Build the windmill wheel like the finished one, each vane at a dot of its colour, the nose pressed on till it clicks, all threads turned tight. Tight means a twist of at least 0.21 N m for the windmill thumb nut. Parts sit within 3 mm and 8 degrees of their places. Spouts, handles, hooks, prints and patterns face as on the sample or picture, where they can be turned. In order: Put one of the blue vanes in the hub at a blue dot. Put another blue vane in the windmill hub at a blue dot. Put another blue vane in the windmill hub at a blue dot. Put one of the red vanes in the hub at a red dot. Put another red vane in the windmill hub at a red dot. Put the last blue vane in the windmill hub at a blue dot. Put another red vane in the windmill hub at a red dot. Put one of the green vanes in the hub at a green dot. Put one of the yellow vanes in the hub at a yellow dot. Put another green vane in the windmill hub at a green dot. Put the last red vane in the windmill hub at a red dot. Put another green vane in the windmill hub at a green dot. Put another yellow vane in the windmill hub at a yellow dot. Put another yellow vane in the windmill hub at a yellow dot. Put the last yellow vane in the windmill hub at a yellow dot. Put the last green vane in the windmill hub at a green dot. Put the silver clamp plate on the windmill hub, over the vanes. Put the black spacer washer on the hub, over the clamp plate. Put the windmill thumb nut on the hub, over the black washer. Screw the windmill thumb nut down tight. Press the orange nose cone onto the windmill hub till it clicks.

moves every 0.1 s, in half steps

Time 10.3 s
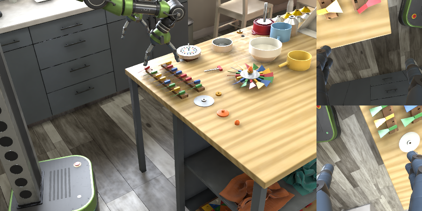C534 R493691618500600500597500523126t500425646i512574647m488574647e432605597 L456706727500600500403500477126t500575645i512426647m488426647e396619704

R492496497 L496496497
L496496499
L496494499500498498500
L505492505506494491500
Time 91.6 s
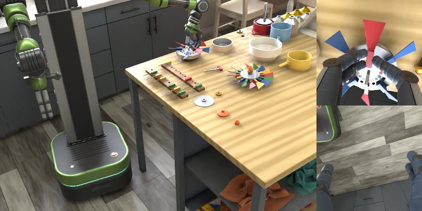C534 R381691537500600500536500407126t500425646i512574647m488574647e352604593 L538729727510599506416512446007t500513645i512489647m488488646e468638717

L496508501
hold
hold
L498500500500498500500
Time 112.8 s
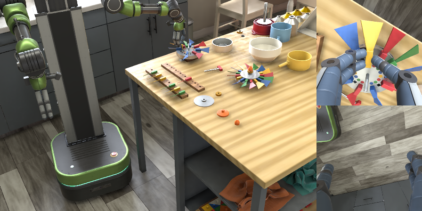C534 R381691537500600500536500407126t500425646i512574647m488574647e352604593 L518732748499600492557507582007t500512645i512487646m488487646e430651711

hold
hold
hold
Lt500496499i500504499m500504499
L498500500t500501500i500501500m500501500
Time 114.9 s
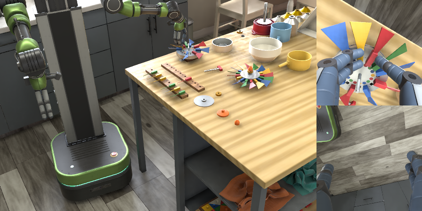C534 R381691537500600500536500407126t500425646i512574647m488574647e352604593 L520732752504600499557498582020t500519645i512482647m488482647e430651711

L496480499
L493478495500496500500
L483482479500488500500
L472490463500478500500
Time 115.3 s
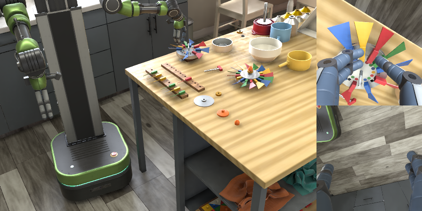C534 R381691537500600500536500407126t500425646i512574647m488574647e352604593 L519729751504600499555498584020t500519645i512482647m488482647e428651710

L456496437500466502500
L441498418500456502500
L432498405498448502500
L426500400498444502500
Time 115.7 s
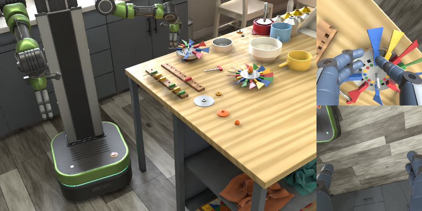C534 R381691537500600500536500407126t500425646i512574647m488574647e352604593 L510728738503600500533499594020t500519645i512482647m488482647e420652707

L427500396497442504500
L427500396497442504500
L429498396495442503500
L427500396495442503500
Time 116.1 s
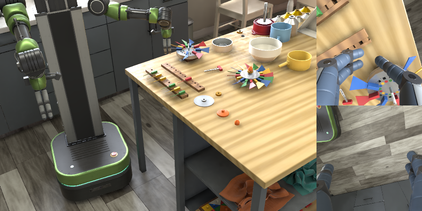C534 R381691537500600500536500407126t500425646i512574647m488574647e352604593 L498729719502600500499500600019t500519645i512482647m488482647e413652708

L427498396495442503500
L427500396495442503500
L430502402494446501500
L438506412494450501500
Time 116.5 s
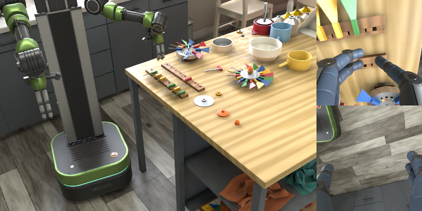C534 R381691537500600500536500407126t500425646i512574647m488574647e352604593 L486729701502600499465502594019t500519645i512482647m488482647e410651710

L453524433496462501500
L468544454495474503500
L482550474
L492540488
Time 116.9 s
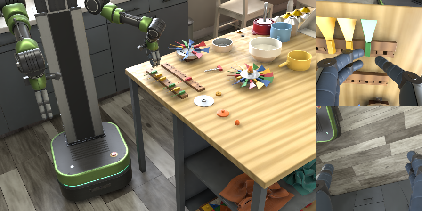C534 R381691537500600500536500407126t500425646i512574647m488574647e352604593 L479735692502600498448503586019t500519645i512482647m488482647e412651711

L498524498498498500500
hold
L498502502
hold
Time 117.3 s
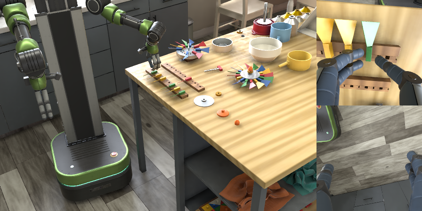C534 R381691537500600500536500407126t500425646i512574647m488574647e352604593 L479738691502600497448503585019t500519645i512482647m488482647e413651711

hold
L500506500500498500500
L502514500500496502500
L504522501
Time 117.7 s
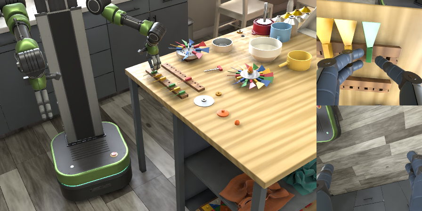C534 R381691537500600500536500407126t500425646i512574647m488574647e352604593 L479739691502600497446503584019t500519645i512482647m488482647e413651710

L502526500
L502522500
L500516502
L498508502
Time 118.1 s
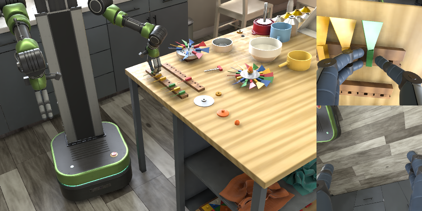C534 R381691537500600500536500407126t500425646i512574647m488574647e352604593 L479743691501600497446503584019t500519645i512482647m488482647e416652709

hold
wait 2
Lt500496500i500506500m500505500
hold
Lt500496500i500506500m500505500
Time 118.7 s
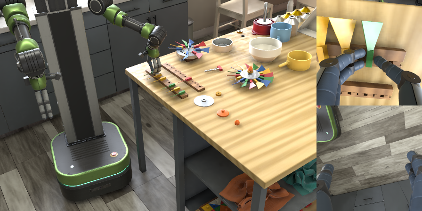C534 R381691537500600500536500407126t500425646i512574647m488574647e352604593 L479743691501600497446503584013t500516645i512486647m488485647e416652709

Lt500496500i500506500m500505500
Lt500496500i500506500m500505500
Lt500499500i500502499m500501500
Lt500496498i500504498m500503498
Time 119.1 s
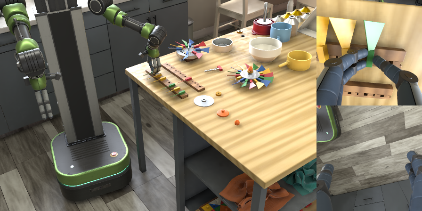C534 R381691537500600500536500407126t500425646i512574647m488574647e352604593 L479743691501600497446503584009t500515646i512489648m488488647e416652709

Lt500492496i500506496m500506497
Lt500490496i500508497m500507497
hold
L500498502i500508497m500507497
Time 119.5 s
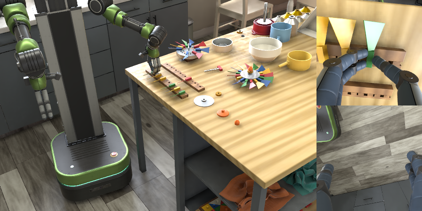C534 R381691537500600500536500407126t500425646i512574647m488574647e352604593 L479743691501600497446503584007t500513645i512489647m488488647e416652709

L500492502
L498480502499500494500
L496464501499500484500
L497444504501498472500
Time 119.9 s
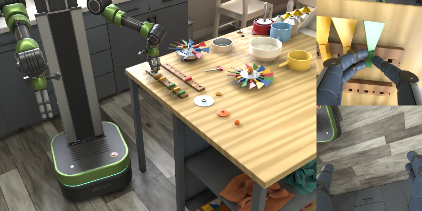C534 R381691537500600500536500407126t500425646i512574647m488574647e352604593 L479741691505600497446505584007t500513645i512489647m488489646e413651710

L503424507500494464500
L519418518498484465500
L541422532494470477500
L567438546492456490500
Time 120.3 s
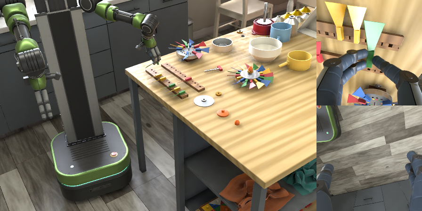C534 R380691537500600500536500407126t500425646i512574647m488574647e352604593 L483727693524597497441517579007t500513645i512489647m488489646e403650715

L589458557488444498500
L602476565488438500500
L607490570488434500500
L607496572488434500500
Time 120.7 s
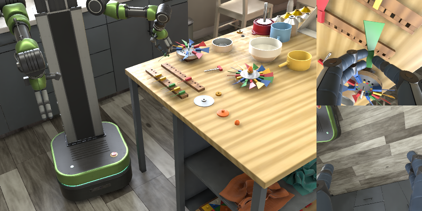C534 R381691537500600500536500407126t500425646i512574647m488574647e352604593 L499722704525597499418522553007t500513645i512489647m488489646e415652708

L607498574488432498500
L605496571488434498500
L603496571488434498500
L598498566488438500500
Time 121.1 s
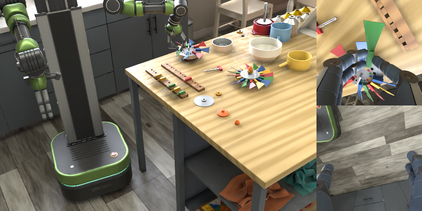C534 R381691537500600500536500407126t500425646i512574647m488574647e352604593 L518722716526597502404525514007t500513645i512489647m488489646e435651708

L587498558488444500500
L569510545492456509500
L545528530496470524500
L525540517498484532500
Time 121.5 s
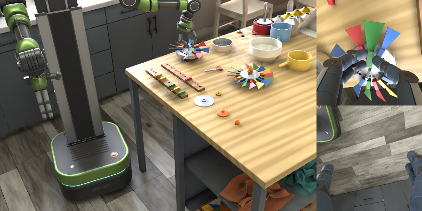C534 R381691537500600500536500407126t500425646i512574647m488574647e352604593 L532724725520598504403520485007t500513645i512489647m488489646e455645713

L511538508500494535500
L502526502499498526500
hold
L494504499
